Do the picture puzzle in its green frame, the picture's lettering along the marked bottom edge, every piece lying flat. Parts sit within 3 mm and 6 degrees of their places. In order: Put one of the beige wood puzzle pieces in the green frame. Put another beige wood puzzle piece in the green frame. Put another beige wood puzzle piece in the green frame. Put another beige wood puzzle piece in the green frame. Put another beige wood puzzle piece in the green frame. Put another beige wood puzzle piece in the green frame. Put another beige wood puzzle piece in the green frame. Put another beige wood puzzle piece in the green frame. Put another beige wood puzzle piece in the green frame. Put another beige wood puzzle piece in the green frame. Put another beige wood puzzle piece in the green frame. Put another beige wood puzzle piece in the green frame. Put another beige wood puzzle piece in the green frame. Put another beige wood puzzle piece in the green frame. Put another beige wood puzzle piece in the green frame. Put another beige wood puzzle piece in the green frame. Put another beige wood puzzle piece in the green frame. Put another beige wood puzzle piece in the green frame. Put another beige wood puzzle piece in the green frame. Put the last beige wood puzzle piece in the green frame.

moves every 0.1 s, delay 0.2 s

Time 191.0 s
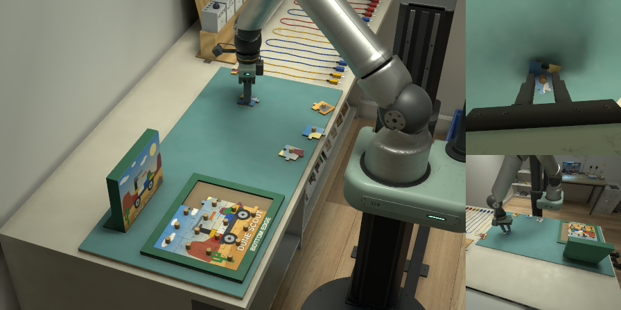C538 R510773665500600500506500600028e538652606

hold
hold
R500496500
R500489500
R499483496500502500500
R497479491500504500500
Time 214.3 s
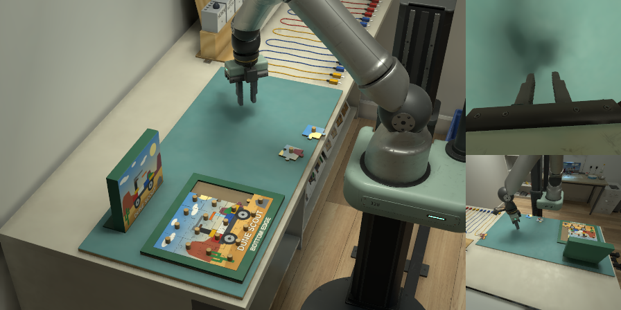C538 R509764652501600496594500533028e531648588

R496500564502503501500
R496500564502503500500
R496501564502502500500
R496501560502502501500
R497501554501503501500
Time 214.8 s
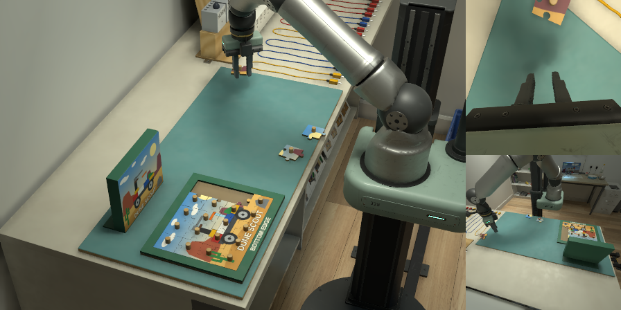C538 R506764688501600498596499528028e529666611

R498503541501502501500
R498506527
R498508514
R499511505
R499509501501501500500
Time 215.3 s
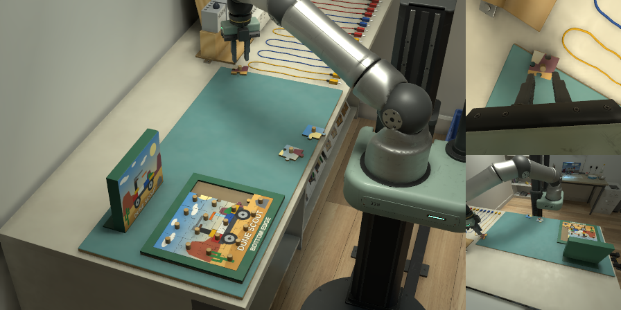C538 R505766708500600499597500526028e534682627

R499505500
hold
hold
hold
R500505500
R500510500
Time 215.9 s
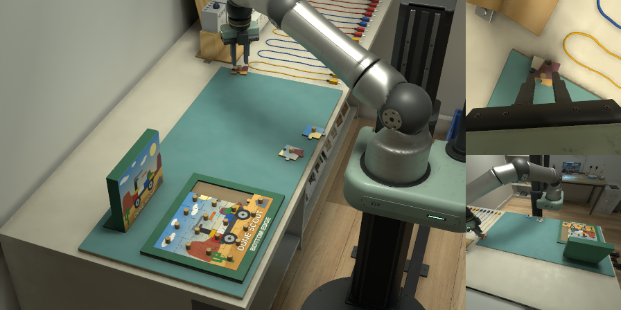C538 R505769708500600500597500525028e533684627

R500511500
R500508500
R500505500
hold
hold
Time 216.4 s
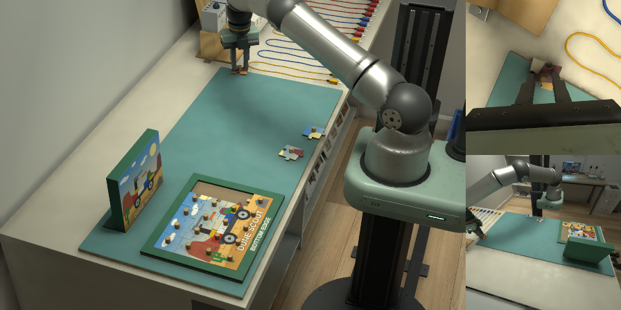C538 R505773708500600500597500525028e533686627

hold
R500500500500500500472
hold
hold
hold
R500496500
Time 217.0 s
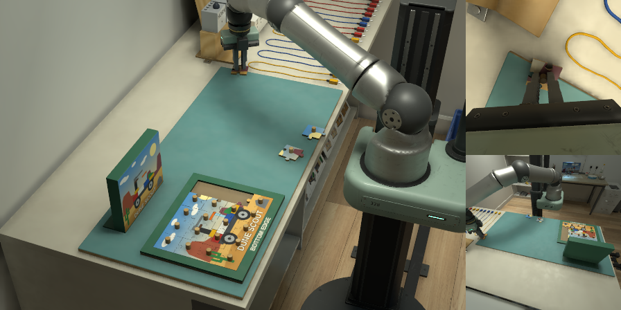C538 R505773708500600500597500525011e533686627

R500489500
R500483497500499500500
R500479490500497500500
R500481478500494500500e493473479
R500487464500491500500e490466469
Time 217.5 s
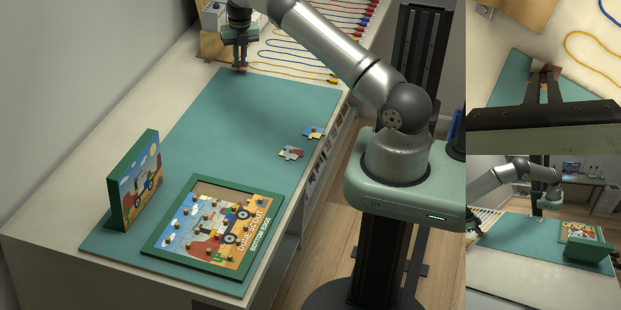C538 R505766706500600500596500527011e533680625

R499493452500488500500e491461463
R499496443499486500500
R499499439499485499500
R499500438500484499500
R499500437500484499500
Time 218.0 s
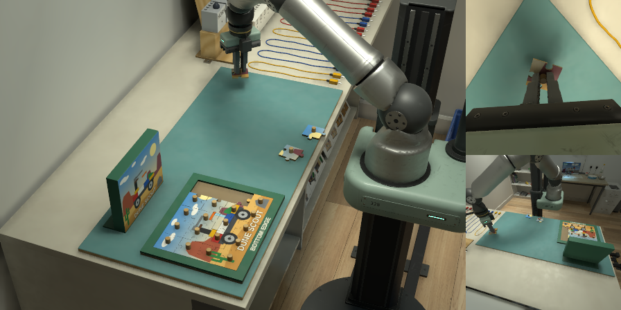C538 R505763679499600500587500549011e530659604

R499500437499484500500
R499500438499484500500
R500500439500485499500
R499500438500485499500
R499500438499484500500
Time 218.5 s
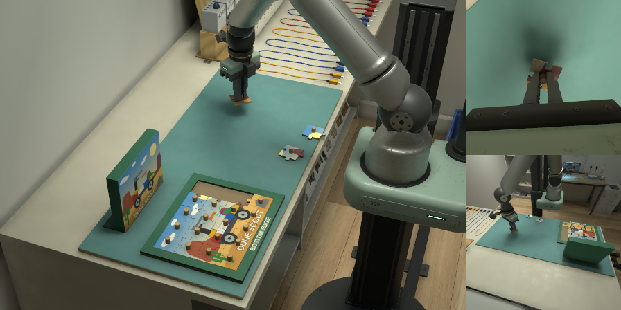C538 R505763644500600501568500573011e534643584

R499499438499484500500
R499499438500484500500
R499500438500484500500
R499500439500485499500
R499500439500485499500
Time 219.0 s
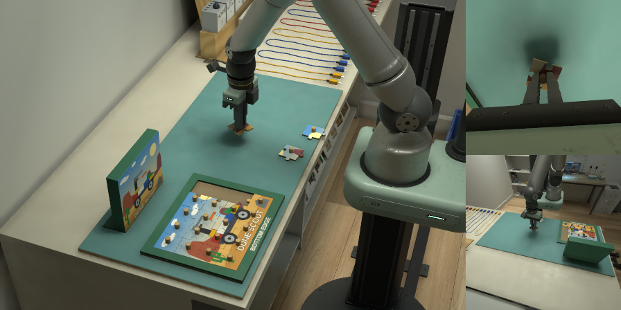C538 R504763609499600500542500591011e543633568

R499500438499484500500
R499500438499484500500
R499500438500485500500
R499501441500486500500
R500502448499487500500
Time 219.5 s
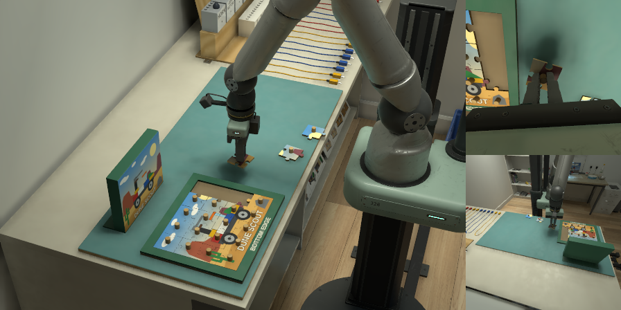C538 R504763575500600501514499599011e550629553

R499505460499489500500
R499509474500493500500
R499512486500497500500
R500513495
R500510500
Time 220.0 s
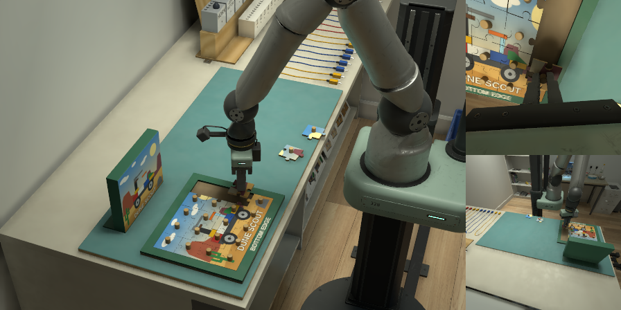C538 R504767555500600501497499600011e550630545

hold
hold
hold
R500501500
hold
R500503500
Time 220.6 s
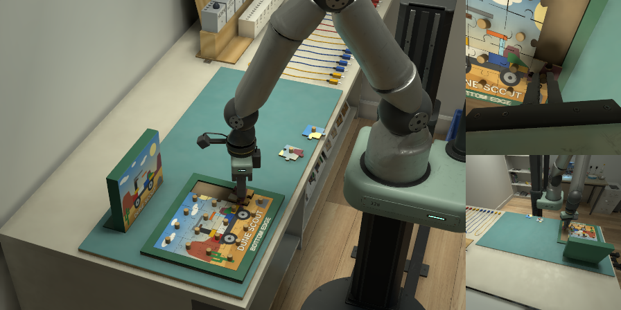C538 R504769555500600500497500600011e547631545

R501504500
R500505500
R500505500
hold
R500501500
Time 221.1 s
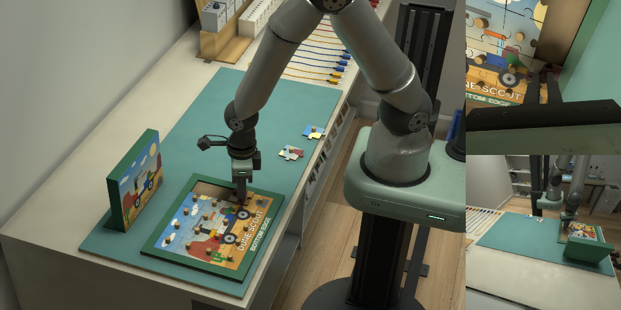C538 R504771555500600500497500600011e545633545

hold
hold
R500500500500500500517
hold
hold
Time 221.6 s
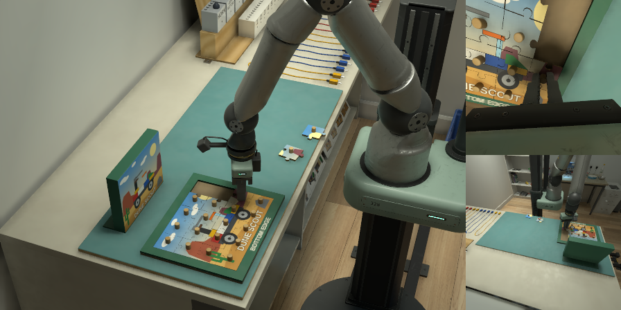C538 R504772555500600500497500600025e545633545

hold
R500499500
R500493500
R501486501
R505484505500501500500
R509485512500504499500
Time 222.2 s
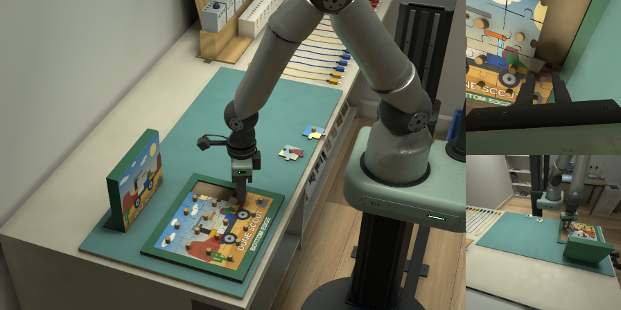C538 R505769555500600500497500600028e548631545

R517489524500508497500
R526494536500511496500
R533498545499514496500
R537500549499516495500
R538500551499516495500
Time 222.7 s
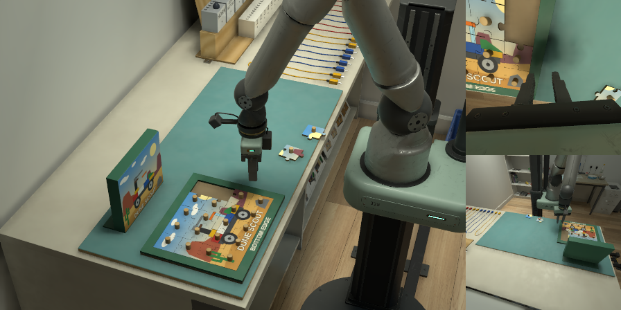C538 R516764571505600499514500599028e554627553

R537500550499516495500
R534500546499515495500
R529502539499512496500
R520504528499508497500
R512506517500505498500
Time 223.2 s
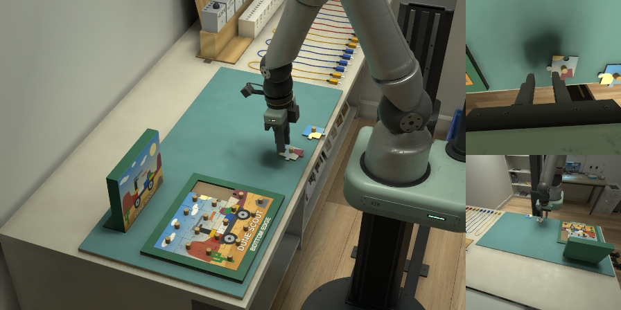C538 R535764597512599494542501591028e554626566

R505509507500503499500
R502511502500501499500
R500508500
hold
hold
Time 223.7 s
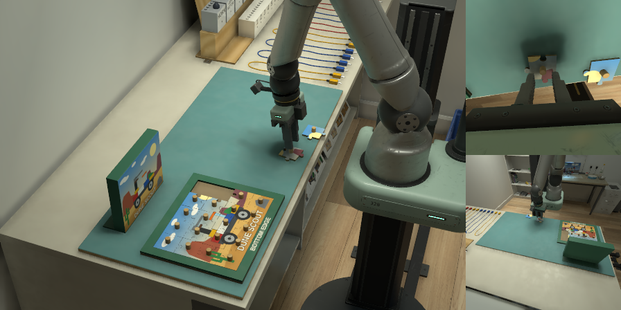C538 R538768602514599492546500589028e549629570

hold
R500505500
R500511500
R499512500
R500508501
R500504500
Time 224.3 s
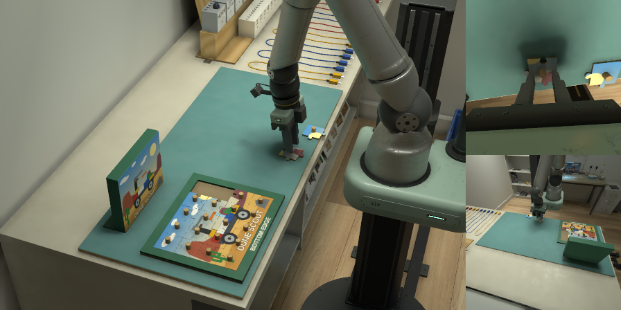C538 R538771602514599493546500589028e546632572

hold
hold
hold
R500500500500500500472
hold
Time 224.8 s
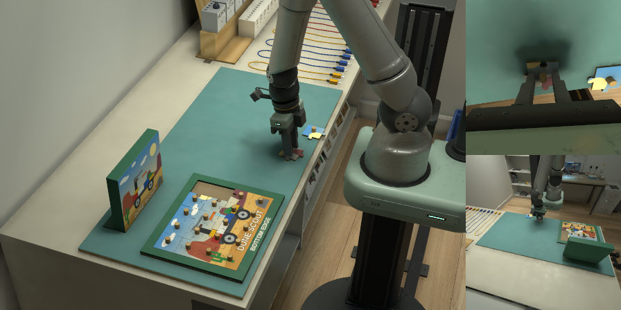C538 R538773602514599493546500589028e545632573

hold
hold
R500496500
R500489500
R498483498
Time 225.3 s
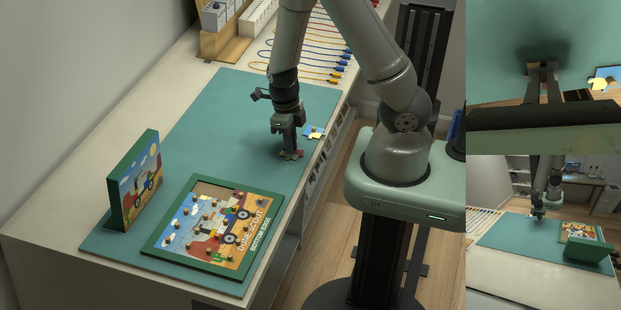C538 R538772602514599493546500589011e546632572

R493479494500499500500
R485481487
R477488478500498500500
R468494471500497500500
R463497466500496500500
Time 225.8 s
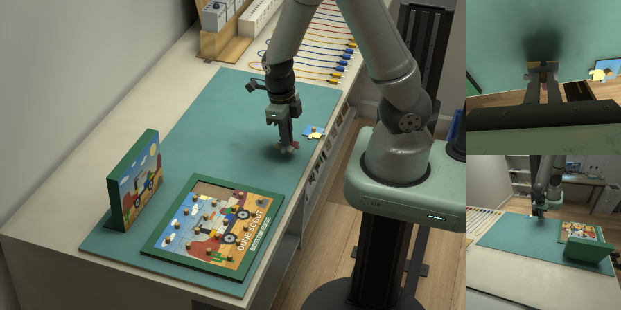C538 R532763596514599493544500590011e553627564

R460499463500496500500
R459500463500496500500
R459501463499496501500e486510477
R460501463499496501500e486511478
R462501465500497500500
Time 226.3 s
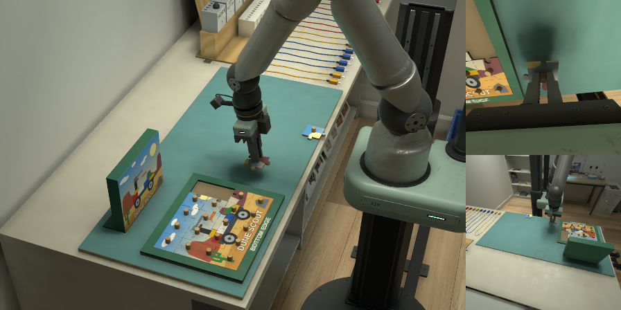C538 R510762576515599494537500593011e547631551

R466502470500497500500
R474505476500497501500
R483509485
R490512492
R496513497
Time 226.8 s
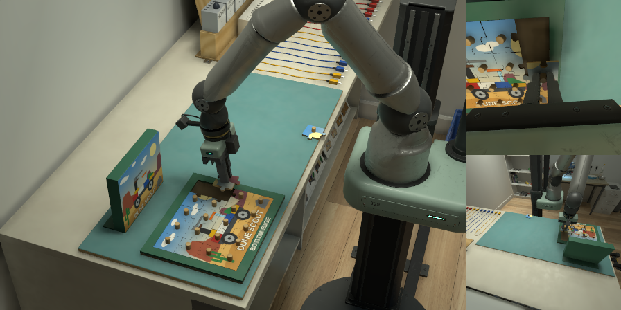C538 R494765560515599496532499595011e539637543

R500510500
hold
hold
hold
R500500499
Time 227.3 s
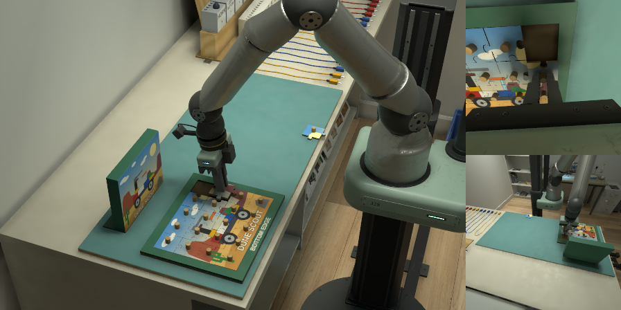C538 R493769560514599495533500595011e537639543

R500501499500499500500
R500502500
R500502500
R500503500
R500504500
R500504500
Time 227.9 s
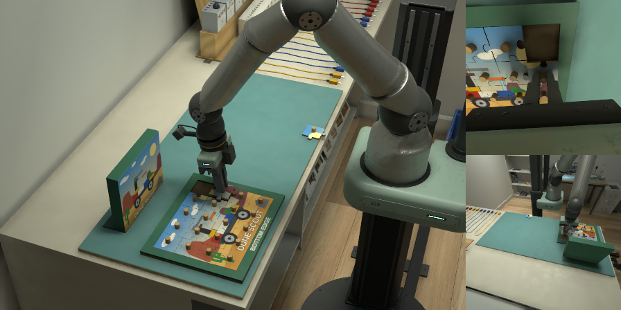C538 R493770559514599495532500595011e536640542

R500503500
R500502500
hold
hold
R500500501500500500517
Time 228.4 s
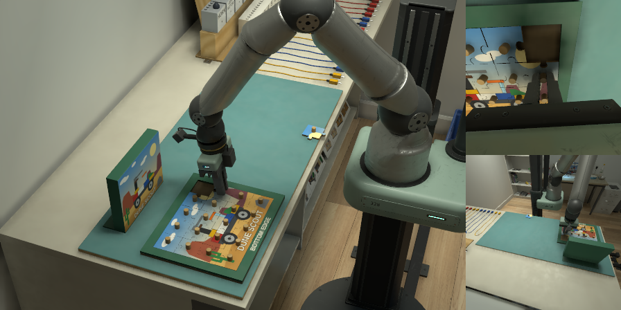C538 R493771559514599495532500595011e535641542

hold
hold
hold
R500499499
R500493499
R501487501
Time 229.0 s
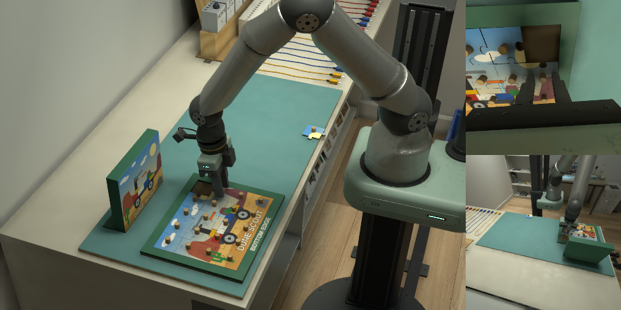C538 R493771559514599495532500595028e535641542

R504485505
R510486510
R519489519
R527494528500501501500
R534497535
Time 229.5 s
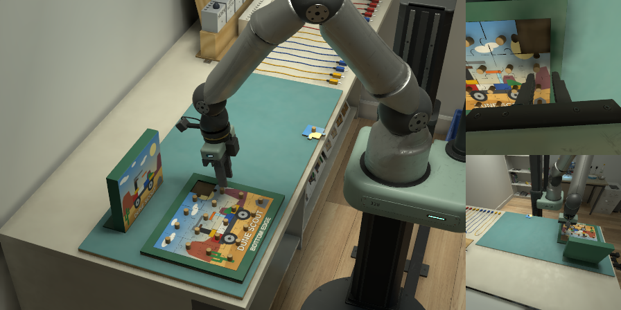C538 R498764564514599495532500595028e541635545

R538499539501501501500
R540500541
R540500541500501500500
R540500541500501500500
R540500541501501500500
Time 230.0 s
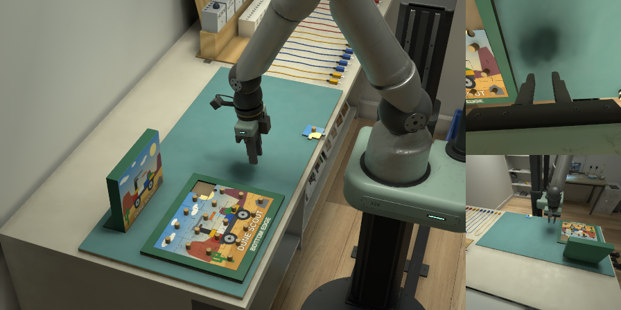C538 R518763586512599495534500594028e549629558

R540500541501501501500
R539500541
R540500542500501500500
R539500541501501500500
R536501536501501500500
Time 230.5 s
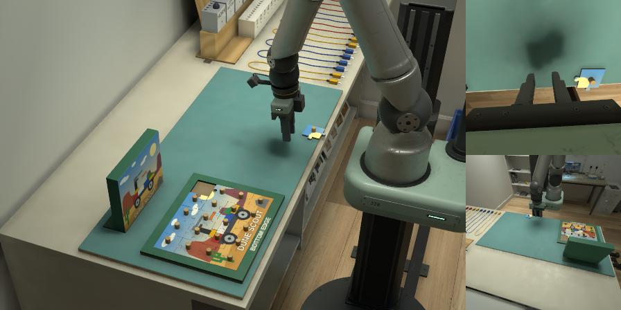C538 R541763610510599495535501594028e555627572

R530502530
R521504522
R513506514501500500500
R505510506
R501511501
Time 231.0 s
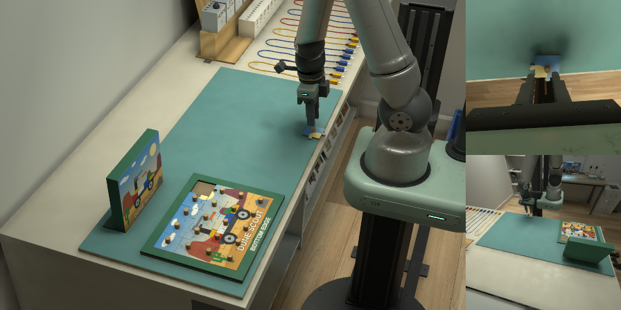C538 R555765624510599496536500593028e557628583

R500507500
hold
hold
hold
R500506500
R500511500
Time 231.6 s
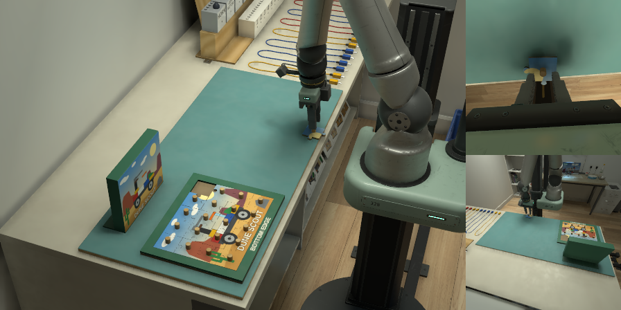C538 R555768625510599497536500593028e555630585

R500511500
R500509500
hold
hold
hold
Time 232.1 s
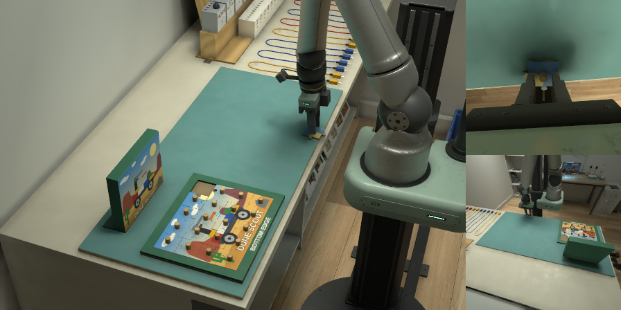C538 R555773625510599496536500593028e552632590

hold
R500500500500500500473
hold
hold
hold
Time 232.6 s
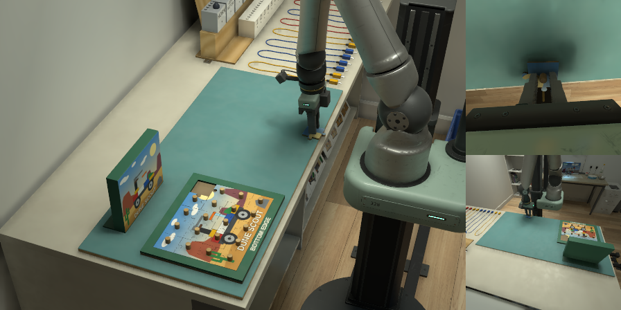C538 R555773625510599497536500593011e552632589

R500499500
R500493500
R499486499
R495481496
R489479491
R478484482
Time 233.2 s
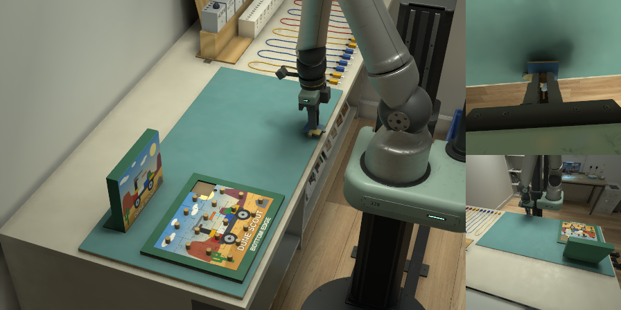C538 R554768624510599497536500593011e555629584

R467491474499499500500
R459496468
R455498464500499500500
R453500462500498501500
R452500461
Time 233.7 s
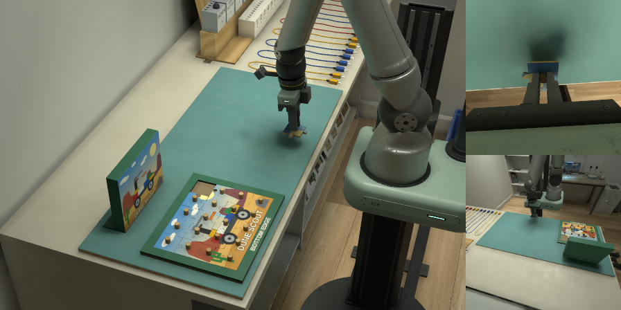C538 R536762609510599497535500594011e554627570

R453500462500499500500
R453500462500499500500
R452500462499498501500
R453500462
R453500462500499500500
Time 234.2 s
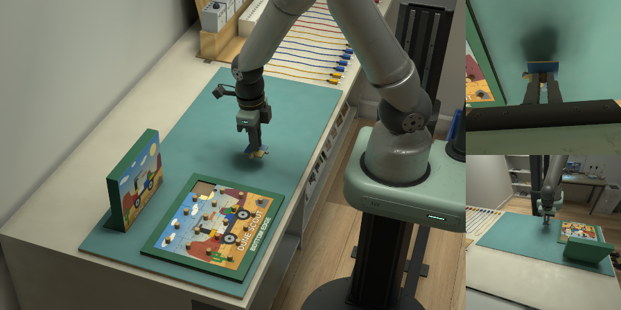C538 R509762587510599497532500595011e546631557

R453500462500499500500
R458502466
R464504472500499501500
R475507480
R485510488499499500500
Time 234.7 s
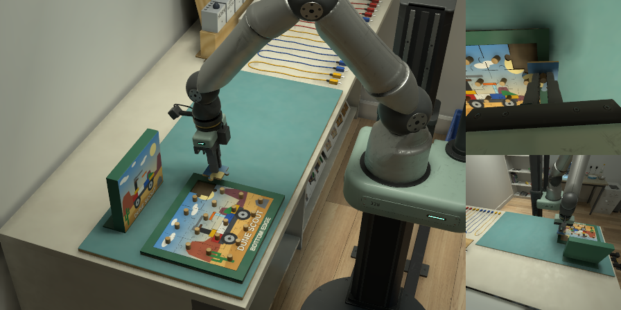C538 R485763568510599497530499595011e537639546

R493512495
R498513499
R500508500
hold
hold
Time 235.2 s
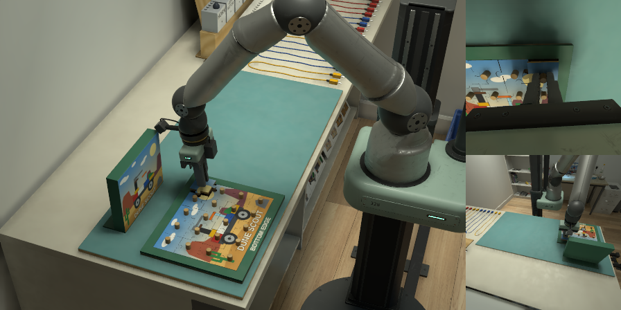C538 R481769564510599497529500596011e532643544

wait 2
R501501500500501500500
R501502500
R500503500
R500504500
R500504500
R500503500
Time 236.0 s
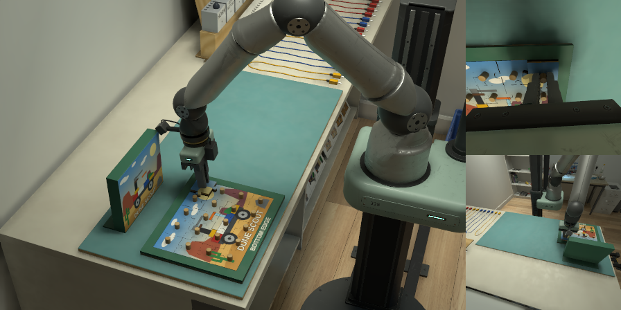C538 R481770564510599496530500595011e531644544

R499503500
hold
hold
hold
R500500500500500500517
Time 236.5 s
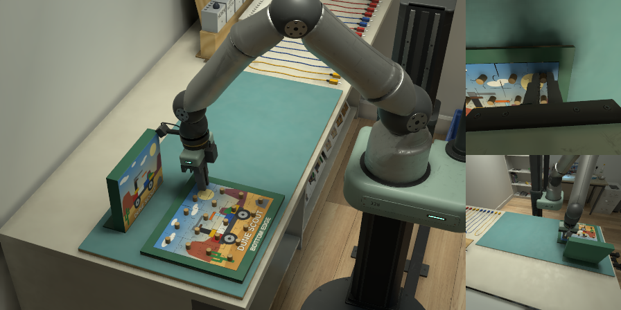C538 R481771564510599496530500595011e530645544

hold
hold
hold
R500496500
R500489500
R501480501
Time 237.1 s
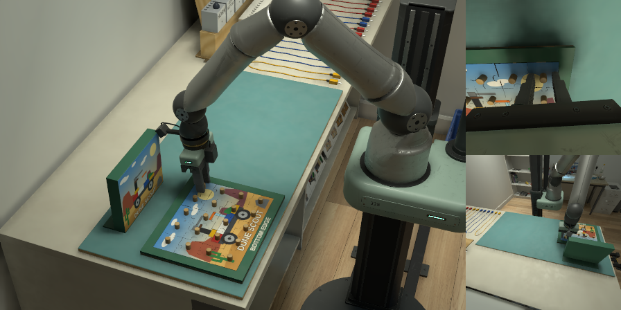C538 R481771564510599496530500595028e531644544

R503472501500500501500
R507466503
R512462505501500502500
R516463507501500503500
R519466509501500503500
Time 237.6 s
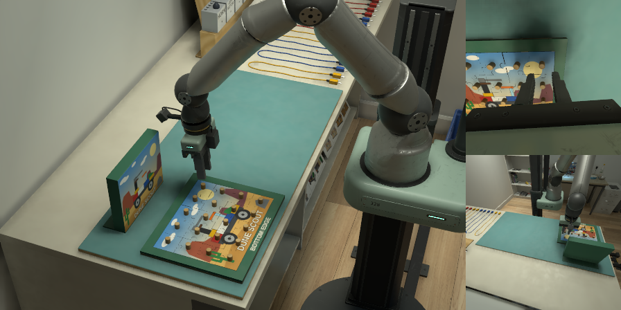C538 R483757565508600497530501595028e543634546

R519472509502500503500
R519479509502500503500
R517486508501500503500
R513491506501500502500
R508495503501500501500
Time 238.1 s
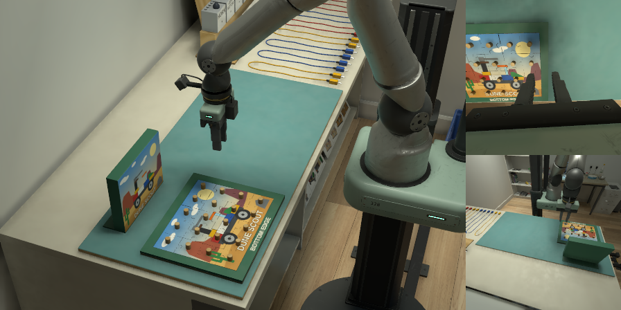C538 R494741570502600499530500595028e561624550

hold
R501500501
hold
R500500500
hold
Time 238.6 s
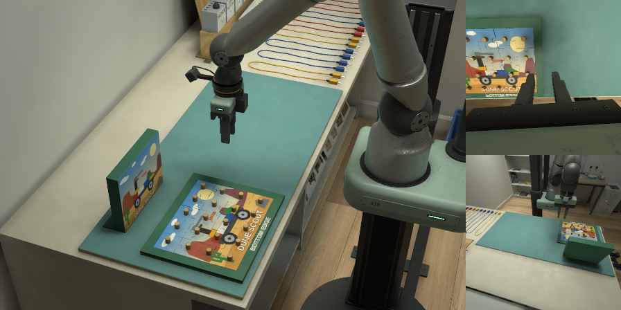C538 R497739571500600500530500595028e564623551

hold
hold
hold
hold
hold
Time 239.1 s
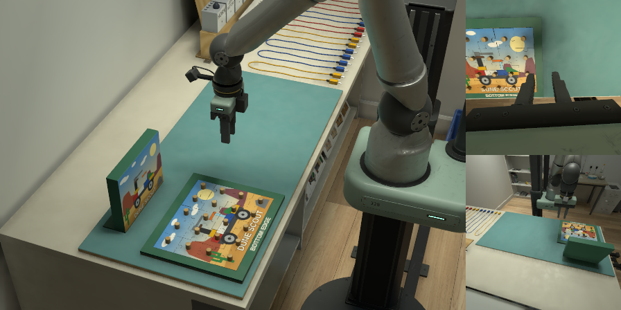C538 R497739571500600500530500595028e564623551

hold
hold
hold
hold
hold
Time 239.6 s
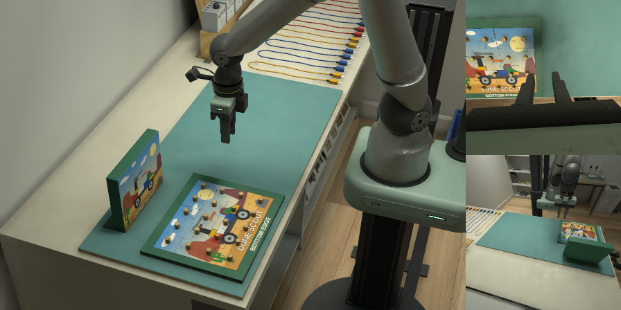C538 R497739571500600500530500595028e564623551

done
